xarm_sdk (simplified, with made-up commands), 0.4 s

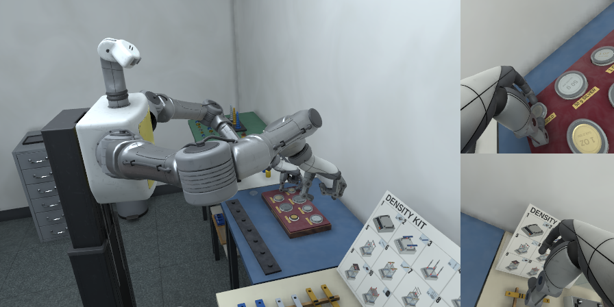R 620 -266 293, 0 0 -100, 99 -11 0, 30, tips 14 19 122, 16 83 123, 7 47 80, -11 43 71. L 645 240 34, 6 -1 -100, -100 -4 -6, 15, tips 16 -29 121, 18 -72 121, 7 -49 68, -11 -47 60. Base. Camera 335 -1167 851, 4 91 -40, 100 -7 -6
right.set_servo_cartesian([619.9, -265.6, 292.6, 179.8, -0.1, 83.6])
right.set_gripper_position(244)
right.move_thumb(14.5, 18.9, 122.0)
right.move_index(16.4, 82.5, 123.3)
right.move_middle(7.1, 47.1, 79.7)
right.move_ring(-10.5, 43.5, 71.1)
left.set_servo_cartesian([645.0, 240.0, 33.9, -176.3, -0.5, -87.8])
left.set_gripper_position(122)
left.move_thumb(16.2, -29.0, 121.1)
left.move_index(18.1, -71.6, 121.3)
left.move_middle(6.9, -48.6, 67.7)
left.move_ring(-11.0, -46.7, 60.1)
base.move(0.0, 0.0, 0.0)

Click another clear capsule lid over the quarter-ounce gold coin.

right.set_servo_cartesian([621.1, -265.1, 292.6, 179.9, -0.1, 83.7])
right.set_gripper_position(249)
right.move_thumb(14.5, 18.0, 122.3)
right.move_index(16.0, 81.9, 123.3)
right.move_middle(7.1, 47.1, 79.4)
right.move_ring(-10.6, 43.4, 70.7)
left.set_servo_cartesian([643.5, 240.8, 40.7, -176.9, -0.5, -87.8])
left.set_gripper_position(0)
left.move_thumb(17.4, -36.9, 120.2)
left.move_index(19.0, -64.6, 120.8)
left.move_middle(6.9, -48.4, 67.8)
left.move_ring(-11.0, -46.5, 60.2)
base.move(-0.1, 0.0, 0.0)
